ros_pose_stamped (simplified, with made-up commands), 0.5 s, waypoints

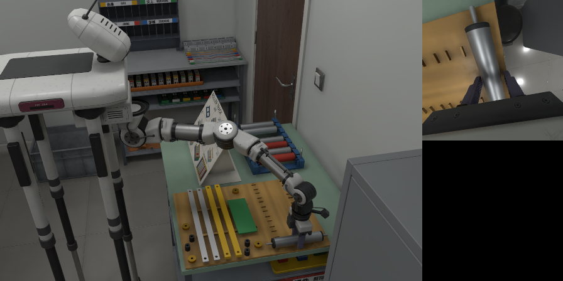R 789 -401 29, 0 0 -100, 0 -100 0, 48. Base. Camera 293 -1411 1169, 15 83 -54, 98 -18 -2
pose: {position: {x: 0.7889, y: -0.4012, z: 0.0287}, orientation: {x: -1.000, y: 0.001, z: 0.002, w: 0.001}}
gripper: {position: 0.0481}
base: {forward: 0.0000, left: 0.0000, turn_left: 0.000}

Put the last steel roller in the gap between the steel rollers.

pose: {position: {x: 0.7890, y: -0.4009, z: 0.0290}, orientation: {x: -1.000, y: 0.001, z: 0.002, w: 0.001}}
gripper: {position: 0.0271}
base: {forward: 0.0000, left: 0.0003, turn_left: 0.000}
